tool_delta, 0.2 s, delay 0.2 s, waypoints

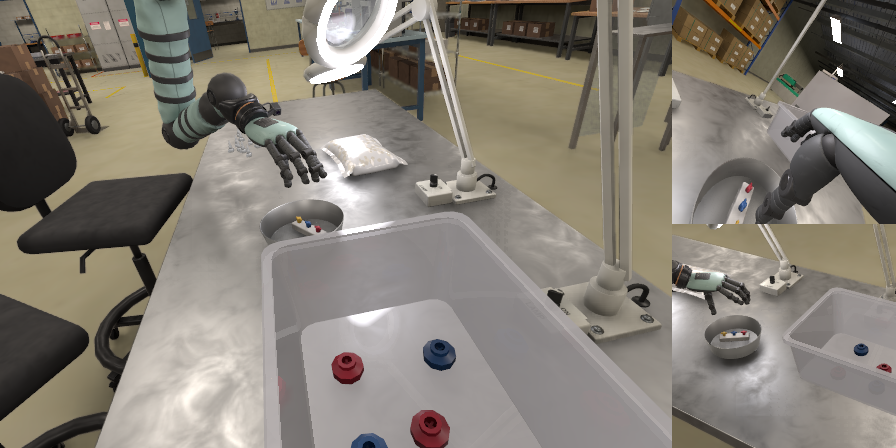R -93 286 649, 28 91 -29, 63 -40 -66, 96, tips 15 -9 124, 25 101 126, 5 104 125, -16 104 122, -39 98 105. Base. Camera 418, -5 52 85, 100 9 0

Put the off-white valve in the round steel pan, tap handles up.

done
